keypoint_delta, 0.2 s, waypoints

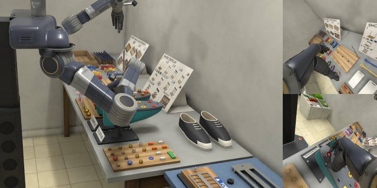R -101 576 1475, -2 100 2, -71 -3 71, 9, tips 18 29 107, 18 62 109, 7 44 67, -10 42 60, -21 40 54. L -115 325 2090, 0 100 -1, -1 -1 -100, 96, tips 15 12 123, 21 -106 124, 4 -106 125, -13 -107 122, -28 -104 102. Base. Camera 753, 2 33 94, 100 -6 0

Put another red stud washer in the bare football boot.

R500501498495501508507501496t500502498i501495498m500500500r500500500l500500500 L500500499500499501500499501
